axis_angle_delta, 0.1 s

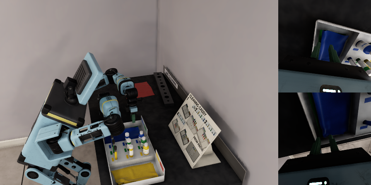R 331 50 93, 1 -9 -100, 19 -98 9, 28. L 510 83 94, 2 -10 -100, 18 -98 10, 28. Base. Camera 469 -1368 1216, 5 85 -53, 100 -7 -2

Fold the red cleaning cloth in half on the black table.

right position: -0.1 0.1 2.2; rotation: 0.93 0.38 0.00 1.1
left position: -0.1 0.2 2.3; rotation: 0.89 -0.07 0.45 1.1
base: 0.0 0.0 0.0
